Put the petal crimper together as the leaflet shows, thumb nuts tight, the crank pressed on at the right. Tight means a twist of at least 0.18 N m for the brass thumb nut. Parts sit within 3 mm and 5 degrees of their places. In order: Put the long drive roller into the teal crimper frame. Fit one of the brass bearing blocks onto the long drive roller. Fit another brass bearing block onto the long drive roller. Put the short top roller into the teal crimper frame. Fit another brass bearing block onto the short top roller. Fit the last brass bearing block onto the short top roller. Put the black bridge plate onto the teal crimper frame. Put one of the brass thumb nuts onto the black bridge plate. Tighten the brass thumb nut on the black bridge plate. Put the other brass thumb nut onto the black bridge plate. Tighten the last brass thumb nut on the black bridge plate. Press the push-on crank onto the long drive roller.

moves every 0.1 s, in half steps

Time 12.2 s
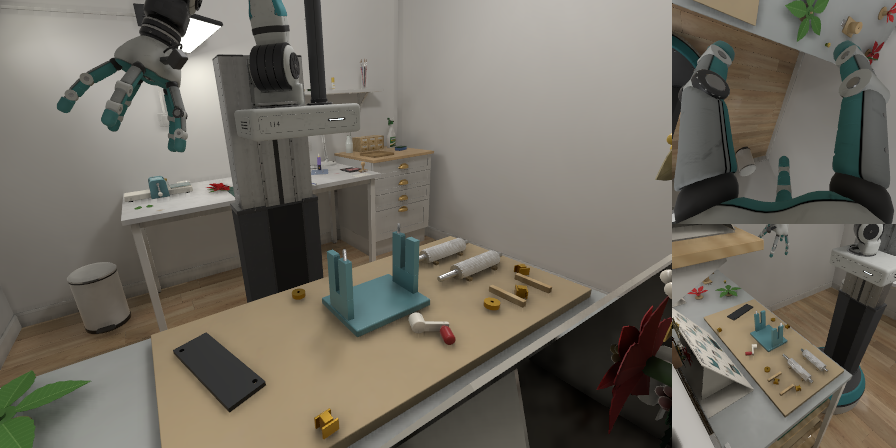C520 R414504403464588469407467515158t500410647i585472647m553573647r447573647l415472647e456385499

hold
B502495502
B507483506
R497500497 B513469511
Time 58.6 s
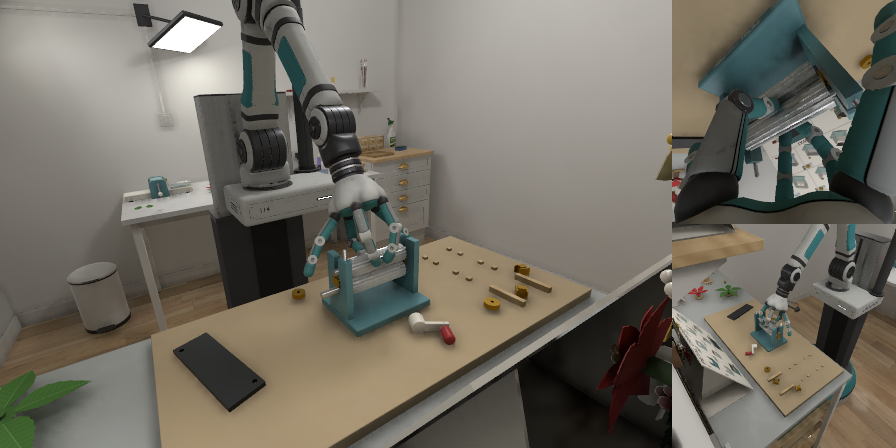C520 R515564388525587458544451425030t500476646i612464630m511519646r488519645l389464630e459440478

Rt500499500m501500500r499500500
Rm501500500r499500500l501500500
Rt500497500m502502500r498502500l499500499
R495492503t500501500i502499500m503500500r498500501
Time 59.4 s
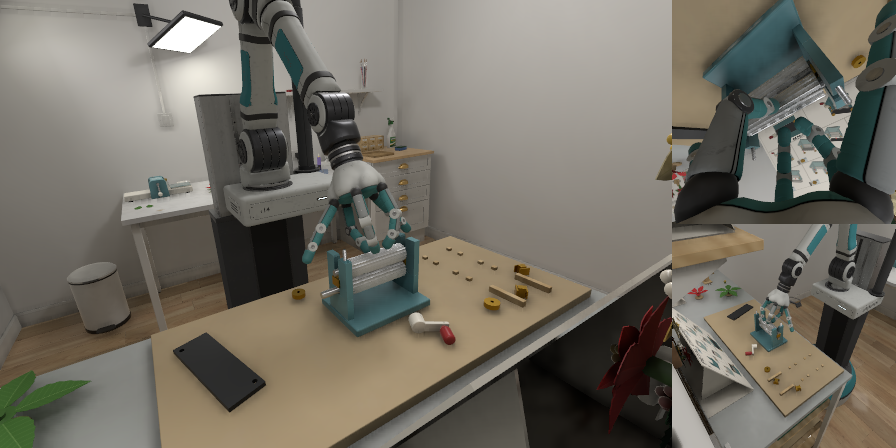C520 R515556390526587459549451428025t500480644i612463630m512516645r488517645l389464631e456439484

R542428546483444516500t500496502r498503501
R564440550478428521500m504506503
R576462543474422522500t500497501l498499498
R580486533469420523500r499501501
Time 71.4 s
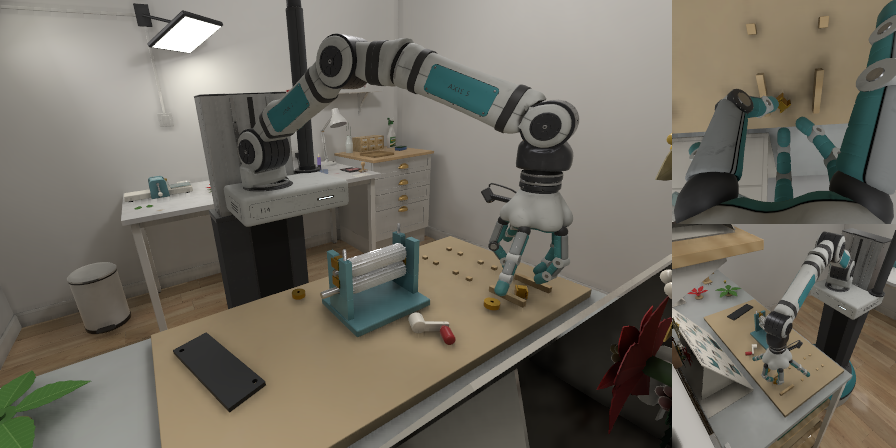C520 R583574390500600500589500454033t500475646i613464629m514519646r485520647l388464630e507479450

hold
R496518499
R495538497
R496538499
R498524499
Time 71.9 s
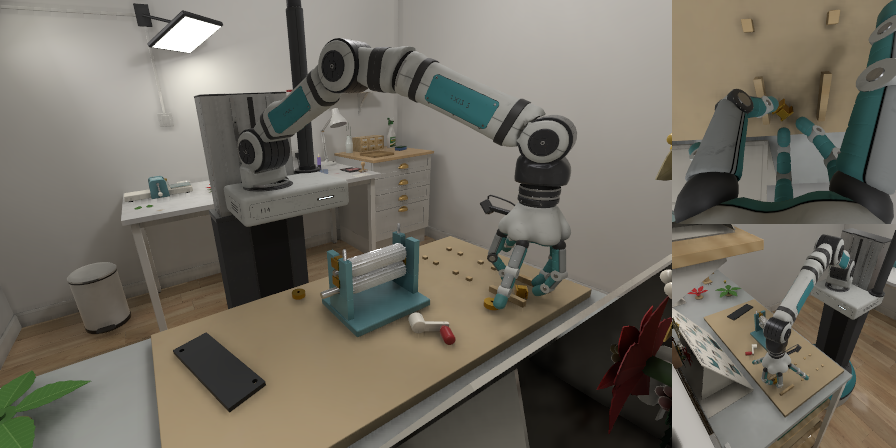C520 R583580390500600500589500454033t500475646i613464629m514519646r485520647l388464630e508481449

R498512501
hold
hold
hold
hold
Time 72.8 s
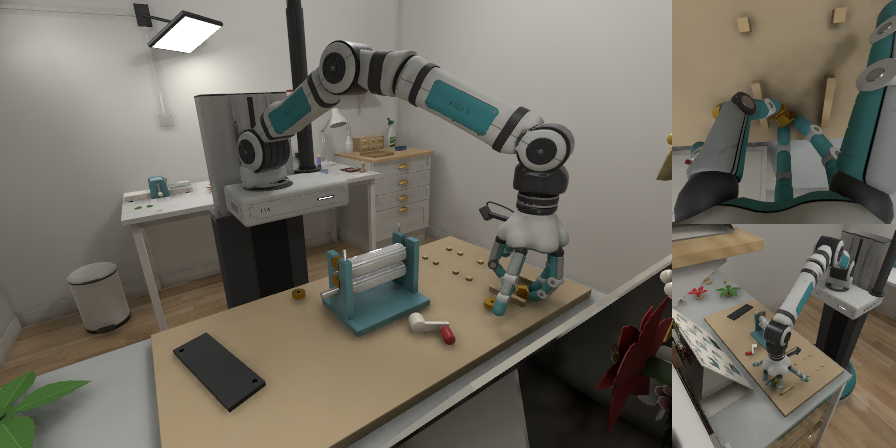C520 R583583390500600500589500454025t500479647i613464629m512516647r488517647l389464631e508482449

Rt500505500m497496500r503496500
Rt500505500m497496500r503496500
Rt500499500m497496500r502497500
Rt500499499r500500499
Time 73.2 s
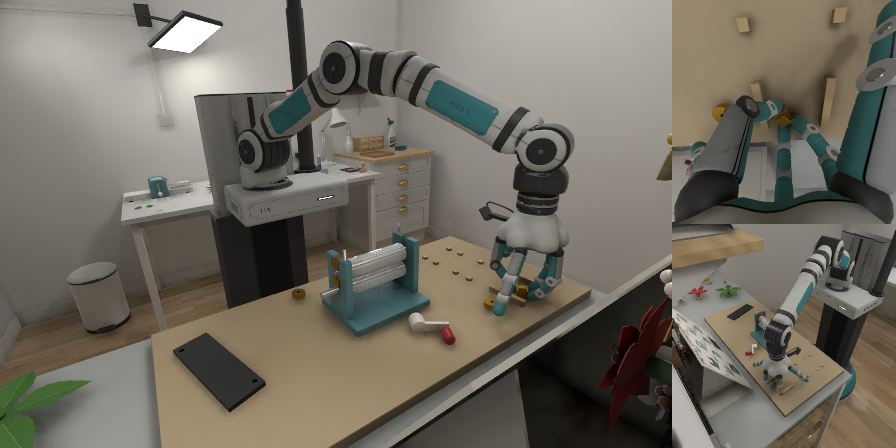C520 R583583390500600500589500454020t500482647i613464629m510514647r489515648l389464631e508482449

Rt500508496i498500502m497495497r504494496l499499499
Rt500516492i494502505m495492494r507490493l502500501
R498496499t500520489m492489491r509487491l505501504
R498486499t500518490i494502505m493488491r508487492l507502506
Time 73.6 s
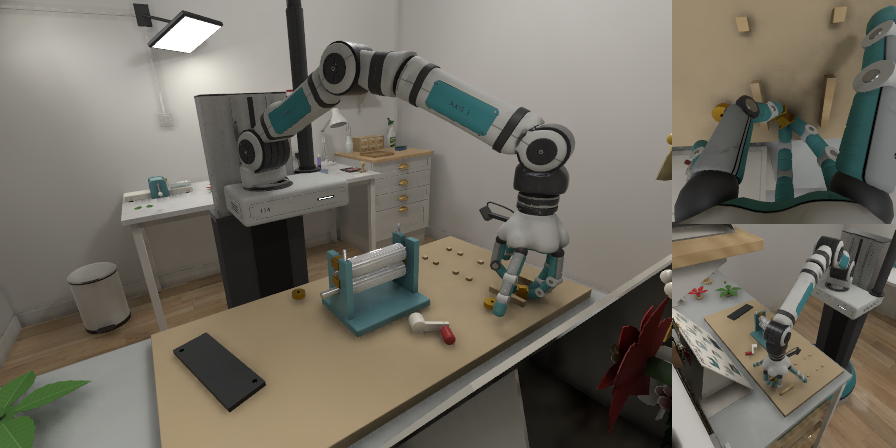C520 R583583390500600500589500454015t500483646i608465633m507513646r492514645l391464633e508482449

R496476501499500498500i494502505m495487492r505487493l506502505
R493460502494506492500i494502505l506502505
R488448505488516484500i494502504l505502504
R481444509482528473500i494502504r504487494l504502503
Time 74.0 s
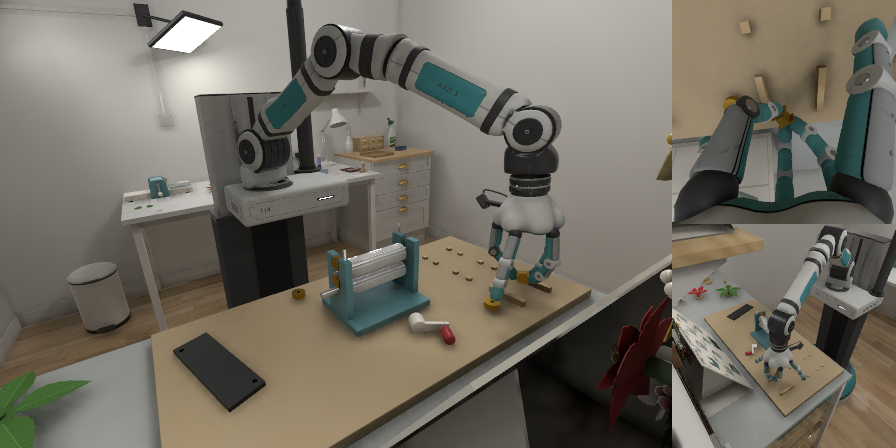C520 R582576390506600495586492449015t500483646i602467638m507513646r493513645l398466638e504474452

R471446515480536464500i493502504m496486492
R462448517482544460500i493502504r503487494
R450450518487558453500i493502504l501500501
R437454521495568449500i494502503m497486493l502500501
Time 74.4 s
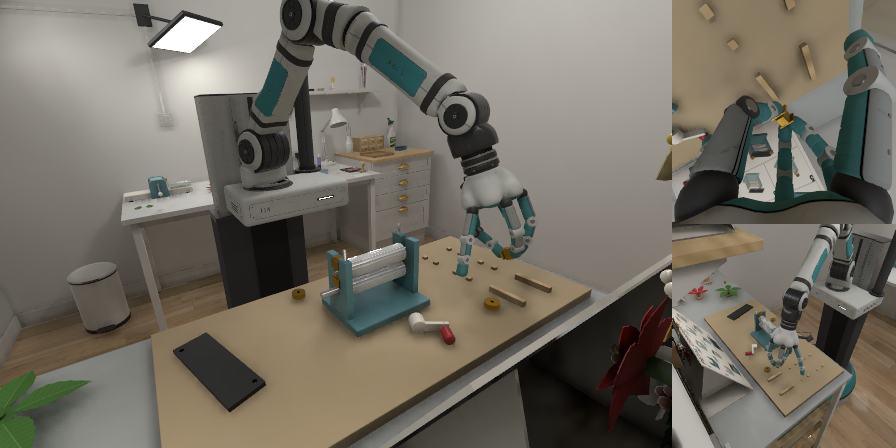C520 R574563393533590473549459423015t500483646i593470643m507512646r492513646l400468640e488455463

R425462520506574454500
R423472517517576459500i496501502l500500499
R424480513527578468500
R423482509535580476500m497486492r502487493
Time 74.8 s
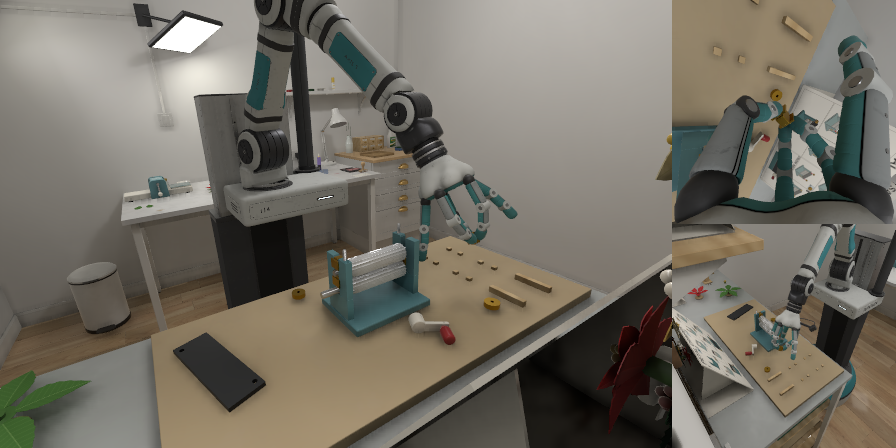C520 R558557396539585464487467407015t500483646i589471645m507512646r492513646l406469643e473445473

R424480505542580488500
R427478504546578498500
R430476500547574508500m498485492r501487494
R432474499547570517500
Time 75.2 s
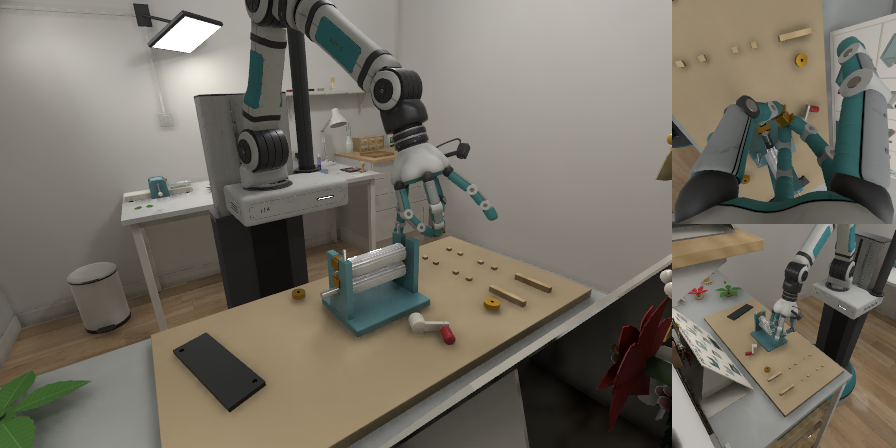C520 R542553397521595477435496424014t500483647i589471645m507512646r492512645l406469643e468442476

R439474496542560521500
R447476497536548522500
R457484497528536520500t500518489m499485493r500487494
R469490498519524513500
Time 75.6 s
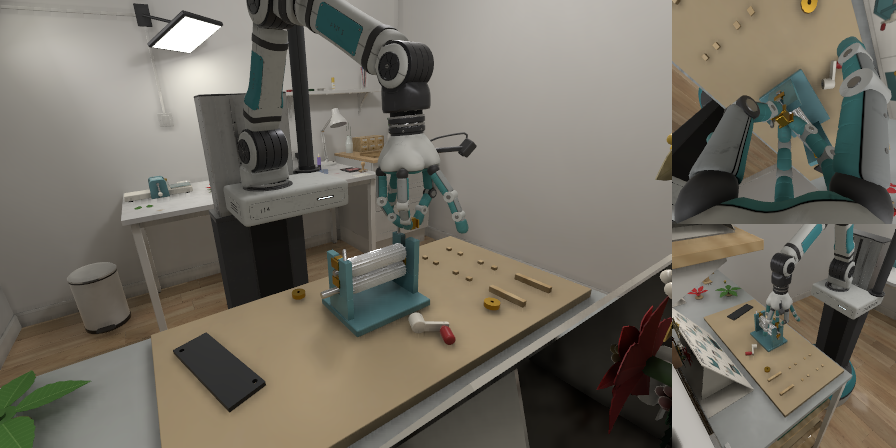C520 R531550397503600496414501449014t500483647i589471646m508512646r492512645l406469643e469444471

R482494499510512509500
R490496499505504505500
hold
Rt500519489m500485493r499487495
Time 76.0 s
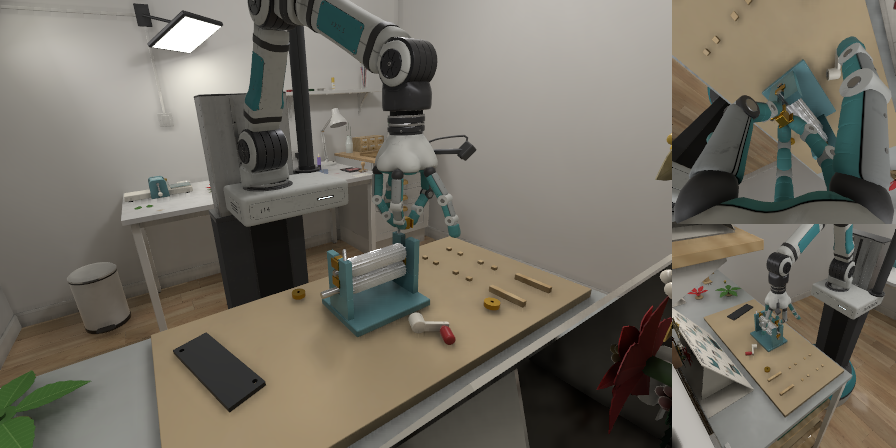C520 R529549397500600500412499452014t500483647i589471646m507512646r492512645l406469643e470445469

hold
hold
R498504499503500497500
R498512499506500493500
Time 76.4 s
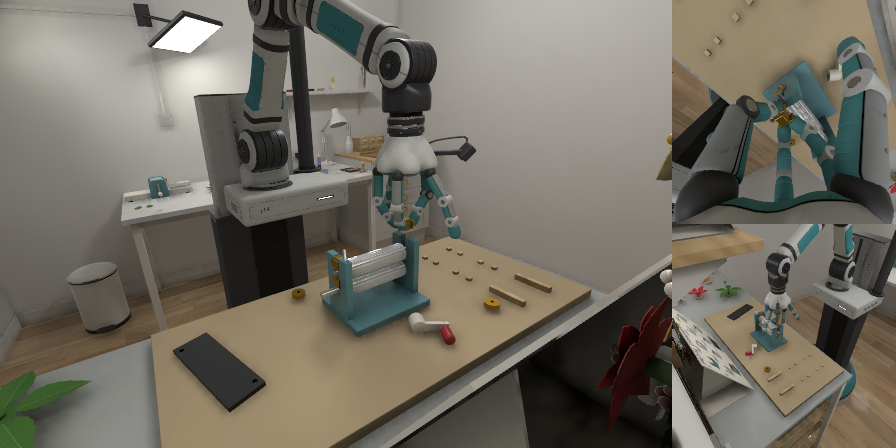C520 R530550397501600501412502452014t500483647i589471646m508512646r492512646l406469643e470445469

R498520499506498493500m501485493r498487495
R496524499503498495500
R496524499
R498522501
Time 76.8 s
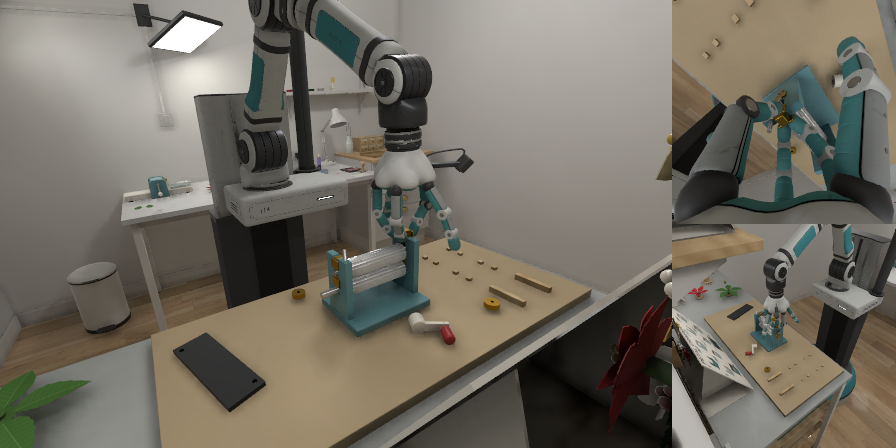C520 R529556397504600504413505451014t500483647i589471646m508511646r491512646l406469643e471446466

R498514501
Rt500519488m502485493
hold
hold
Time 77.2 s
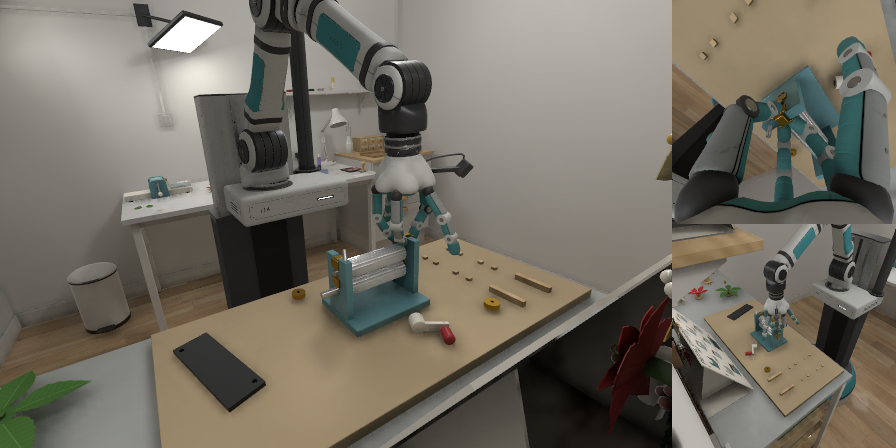C520 R529557397504600504413505451014t500482647i589471646m508511646r492512646l406469643e472447466

R498500501t500515491m498491495r501493497l496499497
Rt500505498m501496499r499497499l499500499
R498502501t500499500m501500500r499500500l499500500
Rm501500500r499500500
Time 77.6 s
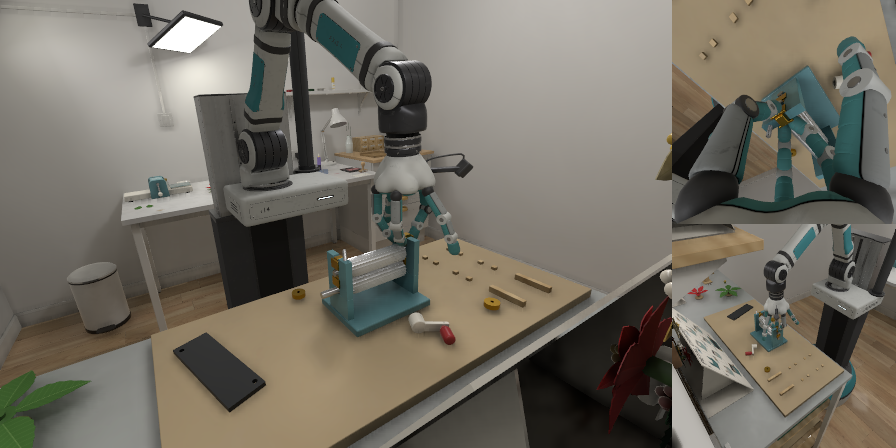C520 R529557397504600503413505452016t500481647i589471646m508512646r492513646l407470645e472447466

Rt500499500m501501500r499501500
Rm502501500r498501500
Rt500498499i504499498m504504500r496504500l496499498
R498494501m505504501r496504501l497499498
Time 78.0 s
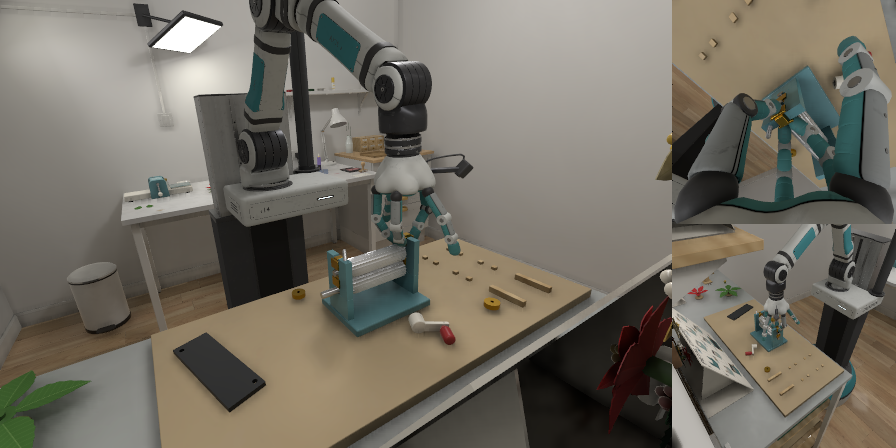C520 R529557397504600504413505452020t500479647i590471645m509514645r490514645l403469642e472447465

R498480501t500494499i510497494m508508501r493507501l493497495
R488458497493500496500t500492500i513496492m507509501r493508501l494498496
R471440492482500489500t500490501i513496492m507509501r493509501l488496491
R442436483468498481500t500489501i512496492m506509501r494509501l492498494
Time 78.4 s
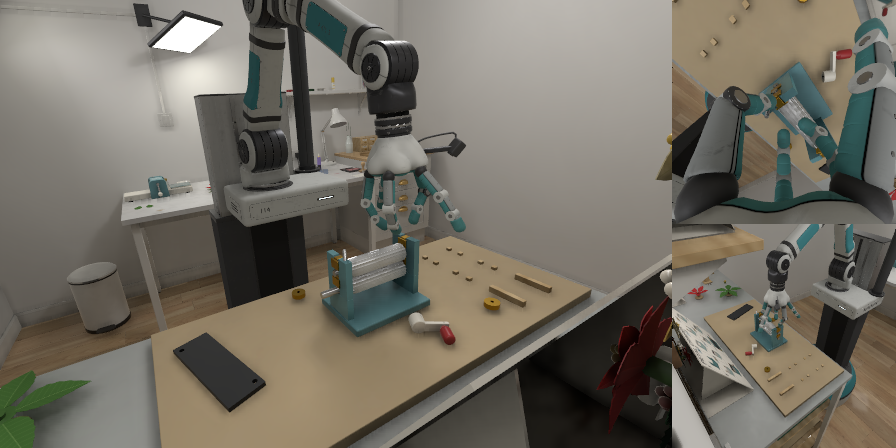C520 R526548395509599494413505451042t500470647i604466637m517523646r483523647l396466637e467443471

R414448467455498476500t500489500i510497492m507509500r494510500
R394470454447498480500t500489500i507498494m507510500r493510500l496499496
R389494444447496488500t500489500m507510500r493510500l496498496
R391516441453494498500t500489500i504499496m507510500r493510500l495498495
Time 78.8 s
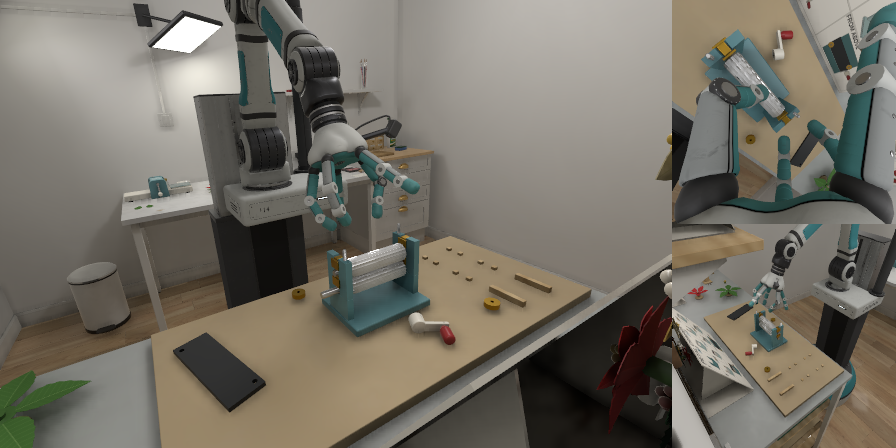C520 R507542385522590463415499448066t500458647i610464632m524533647r476533647l392465633e452438488

R394532439463494509500t500489500m507510500r493510500l495498496
R398542438475492516500
R401550437490490522500
R403556437506488526500r498502500
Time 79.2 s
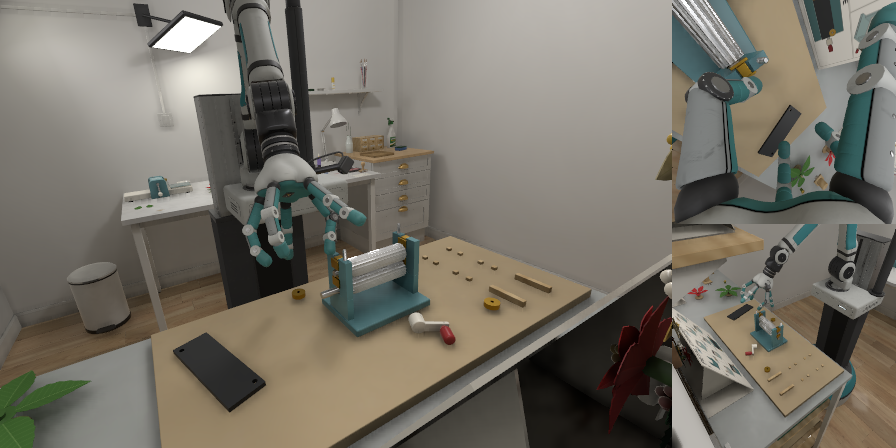C520 R482552370515584448420480443088t500447647i610464632m531542647r470542647l387463629e451439484

R405560438522486528500
R406564440535488526500
R410564441544488522500
R422560449547490517500
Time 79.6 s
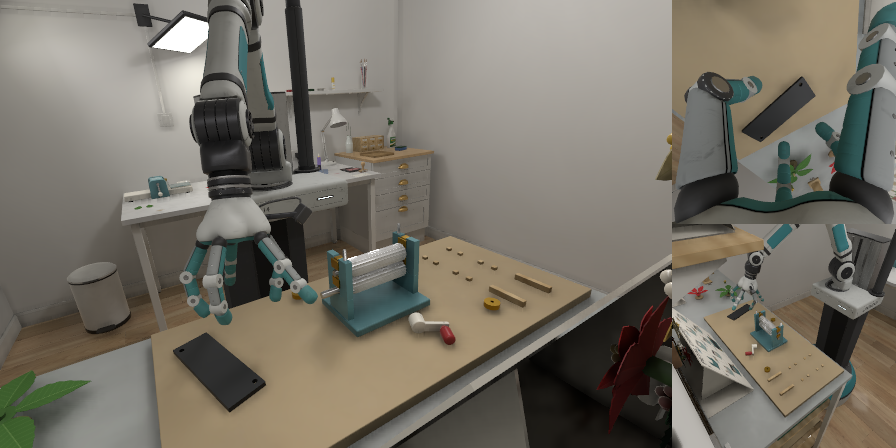C520 R463566358504597474430484430089t500447647i610465632m531542647r469543647l387463629e452445460

R436552459545494510500
R452542471533496507500
R466532481524498504500
R480520491514500502500
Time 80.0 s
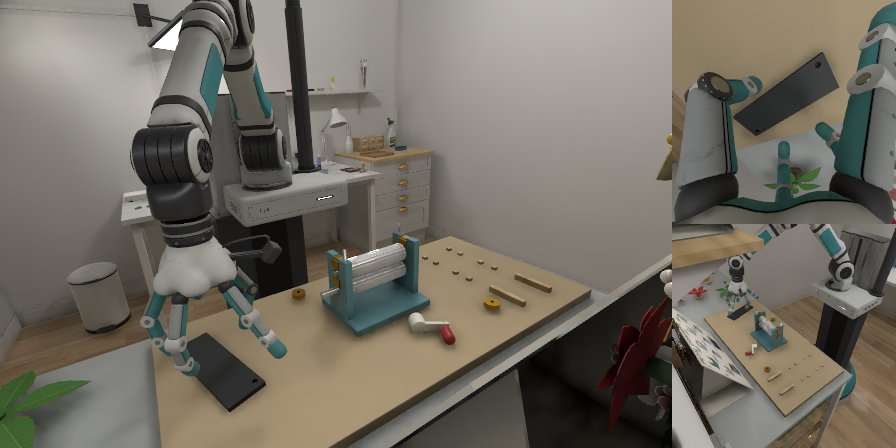C520 R453575352500600498433499426089t500447647i610465632m531542647r469543647l387463629e450457441

R491510496506500500500
R498502501502500501500
hold
hold
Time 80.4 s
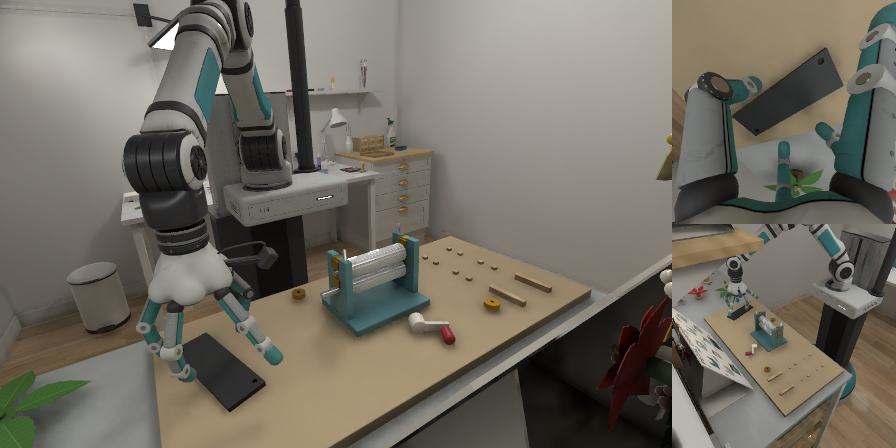C520 R452576352500600500433500426089t500447647i610465632m531542647r469543647l387463629e449459439

R500498500
hold
R499510502t500504500i502499497m498497500r502497500
R499530502t500505500m497496500r503496500
R499542502t500506500
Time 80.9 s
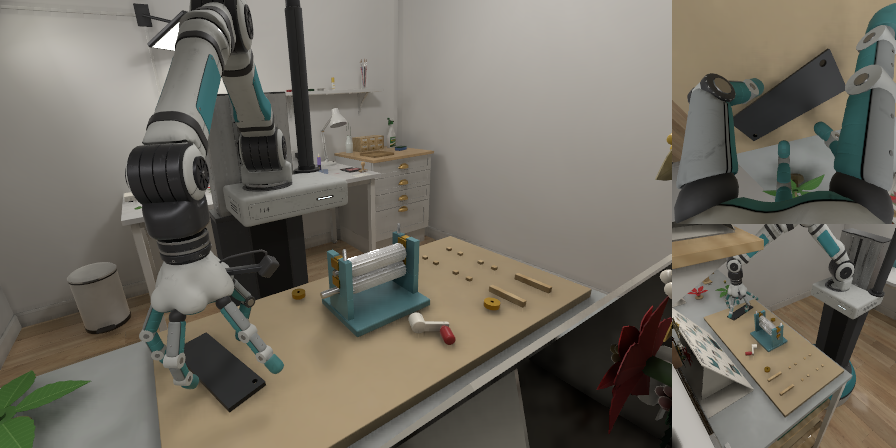C520 R452580352500600500433500426083t500451647i609465633m529540647r471540647l387463629e449460437

R499536502t500506500m497496500r503496500
R499522502t500506500m497496500r503496500
Rt500506500m497496500r503496500
Rt500506499m497496500r503496500
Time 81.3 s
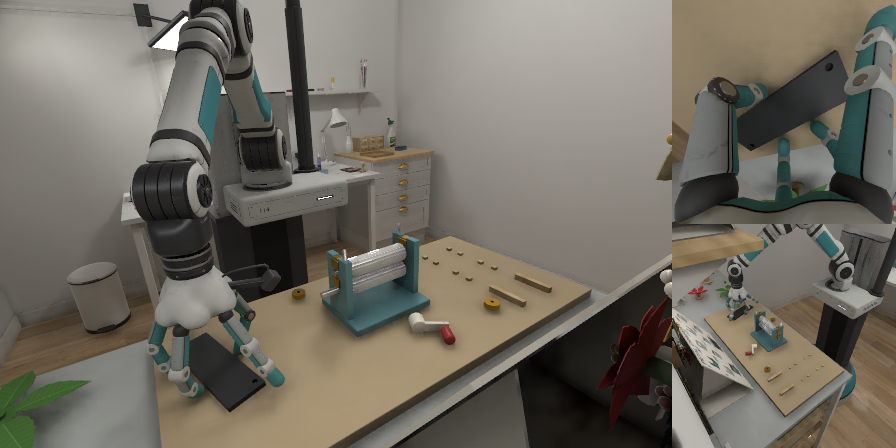C520 R452584352500600500433500426072t500457647i609465633m526536647r473537647l387463629e450462435

Rt500506499m497496500r503496500
Rt500506500m497496500r503496500
Rt500505500m497496500r503496500
Rt500505500m497496500r503496500
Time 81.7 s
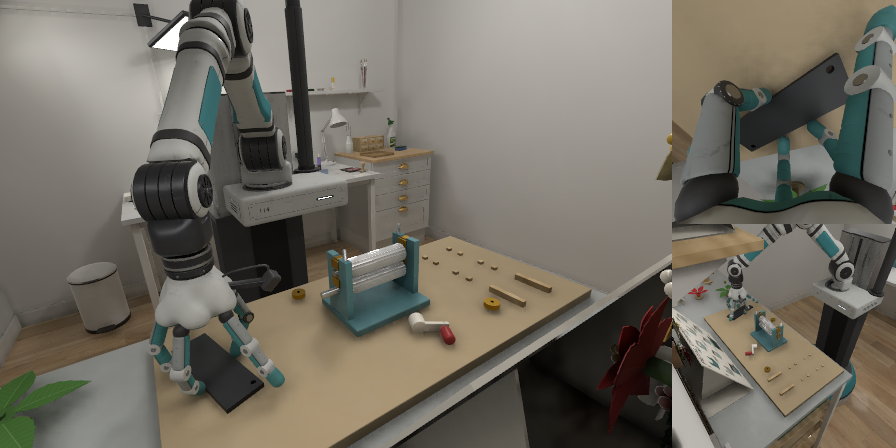C520 R452584352500600500433500426064t500463647i609465633m523532647r475534647l387463629e450462435

Rt500500499m500499500r503496500
Rt500499500r503496500
Rt500506498m497495499r503496499l501500501
Rt500519493i502499499m491488495r508489495l504501504
Rt500529487i499500501m485480490r513482491l506502505
Rt500529485i495501504m485478489r514480490l506502506
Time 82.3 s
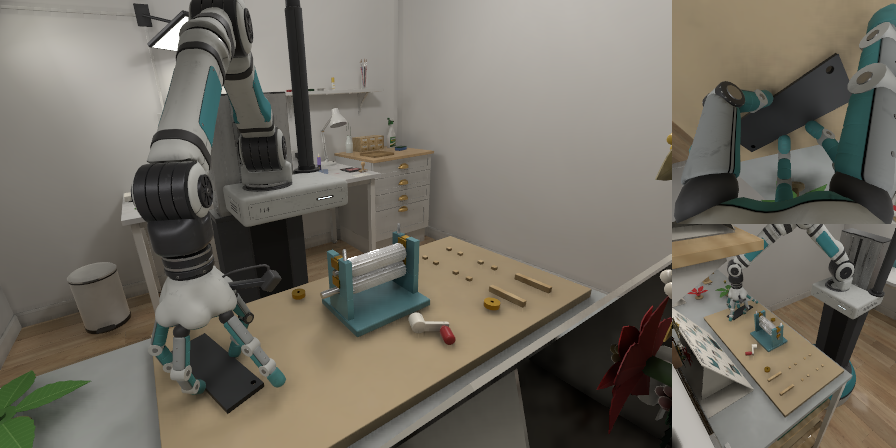C520 R452584352500600500433500426057t500465646i609465633m521531646r478531646l389464631e450462435

Rt500524489i494502505m490481492r510483493l506502505
Rt500518491i494502505m493485493r507486494l506502505
Rm493484493r507485494l506502505
Rt500519490m492483493r508484493l505502504
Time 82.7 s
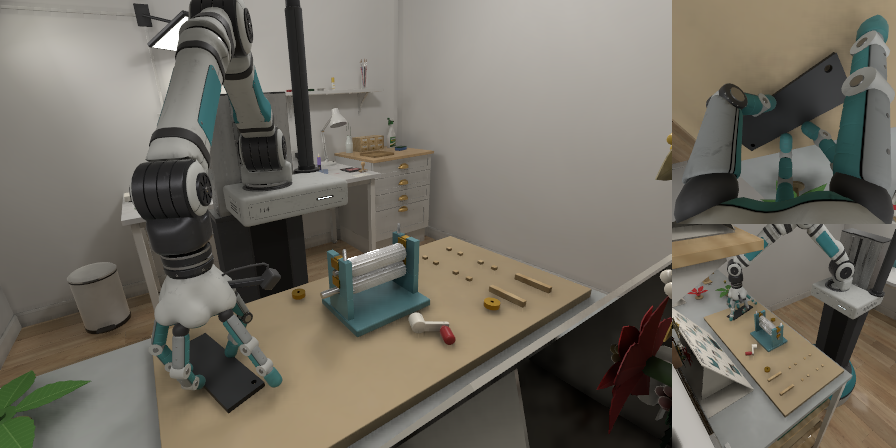C520 R452583352500600500433500426048t500471644i603466638m517529645r483529644l397466638e450462435

R499500504t500520490i498501501l502501502
R499492504t500521489m491482492r509483493
R501474504496498501500
R505454505490496499500t500523488i496501503m491481491r508482492
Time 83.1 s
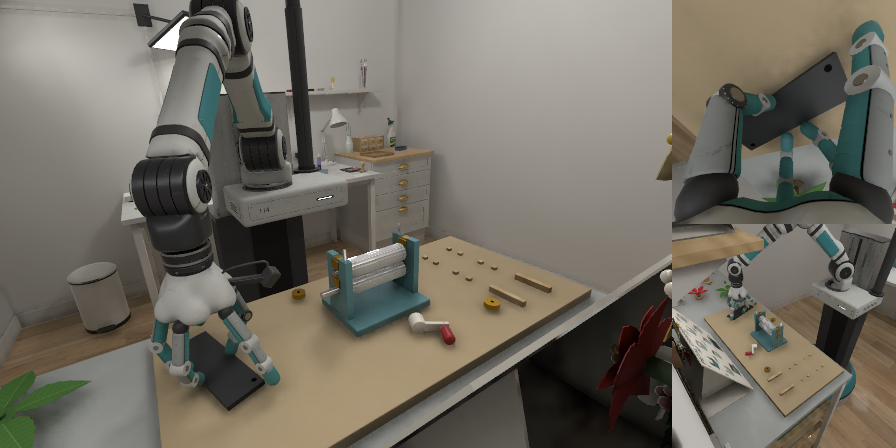C520 R452582352500600499433499426046t500471644i600467639m515528645r485529644l400468640e450461437

R517438513475490500500i494502504l500500499
R533428523459480500500
R548422531448472501500i499500500
R560418538446464502500t500523487i499500500
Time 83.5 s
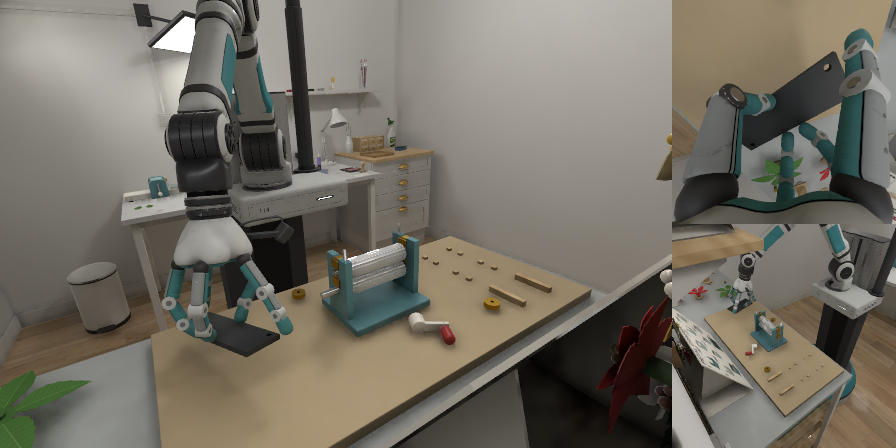C520 R458569354502597477441482421045t500470645i595469643m513528644r486528644l404469642e451448456

R571414543447456505500
R583416546458450510500i497501502
R590422550472446513500
R597438554493444519500
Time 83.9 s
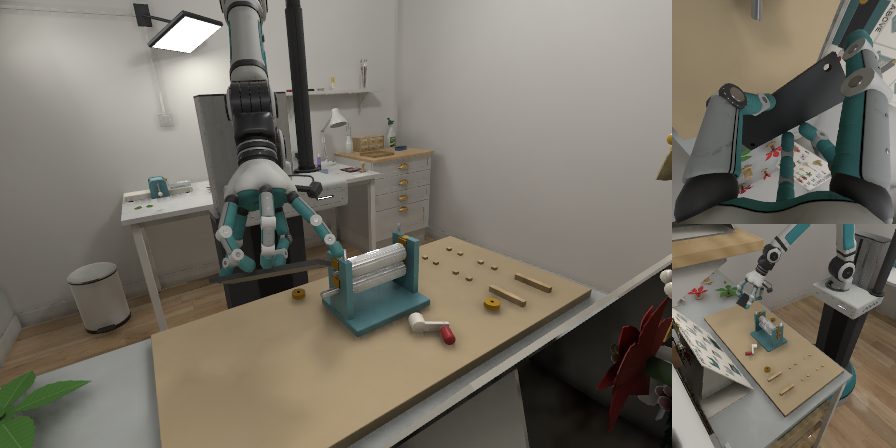C520 R477549364512583445477449417045t500470645i594469643m513528644r486528644l405469643e451439480

R603452558512442524500
R607470557532440529500
R607486557546442531500
R596500552550450530500
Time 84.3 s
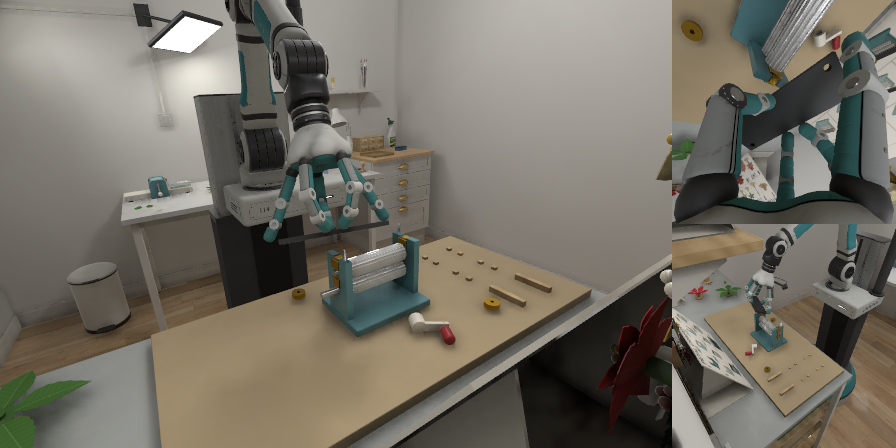C520 R500542378513594468525466409045t500470645i593470644m513528644r486528644l405469643e454439481

R579506545547460527500
R557508536538470520500
R539510525528480513500
R521508514516490508500
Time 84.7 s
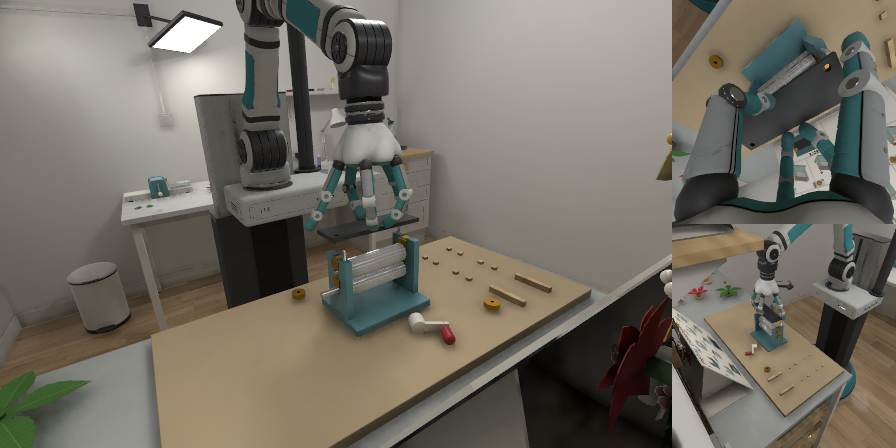C520 R513544386503600495548494413046t500470645i593470644m513528644r486528644l405469643e464443469

R509504506507496504500
hold
hold
hold
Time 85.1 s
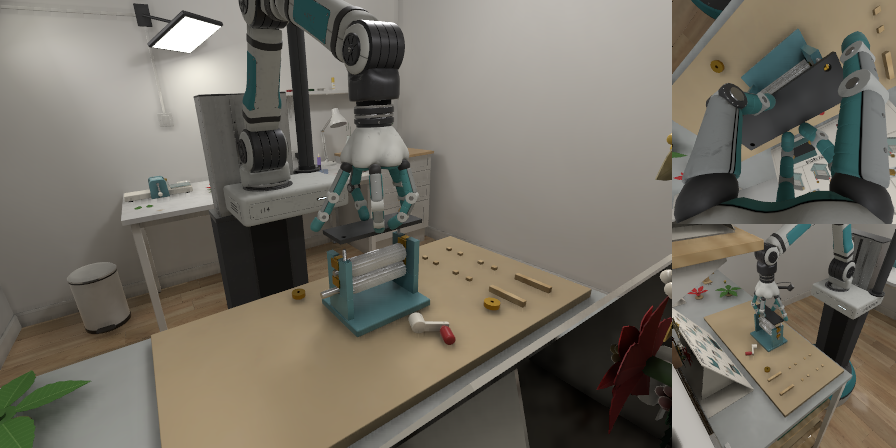C520 R515545387500600500551500414046t500470645i593470644m513528644r486528644l405469643e465444468

R498508501501500498500
R497516503503500497500
R497520503
R496520501
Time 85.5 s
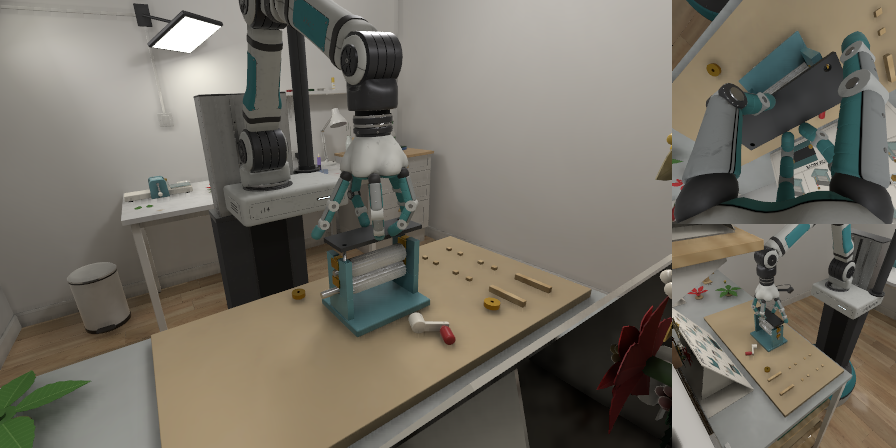C520 R515549388501600501551500414046t500470645i593470644m513528644r486528644l405469643e466445467

R498522501
R498522501
R498514501
hold
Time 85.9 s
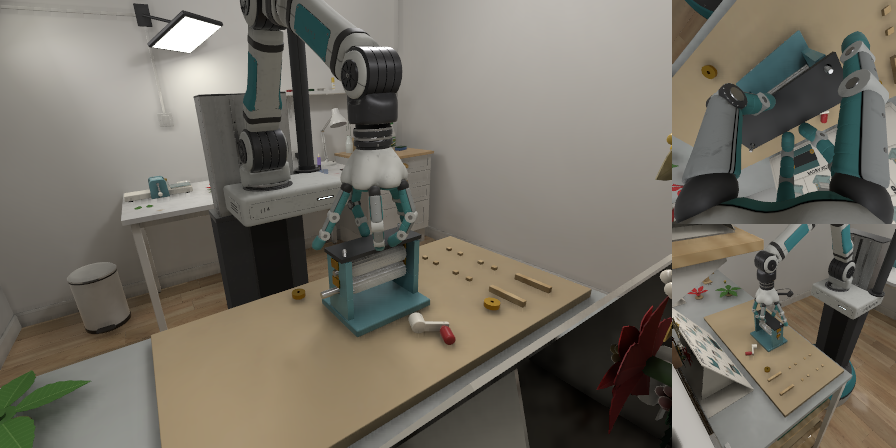C520 R515553388501600501551501414045t500470645i593470644m513528644r486528644l405469643e467445465

hold
hold
R498500499t500520489i503499498m494486493r506487493l494498496
R498502499t500505497i509497494m502497499r498497499
Rt500487501i517495488m511509502r489509502l488496491
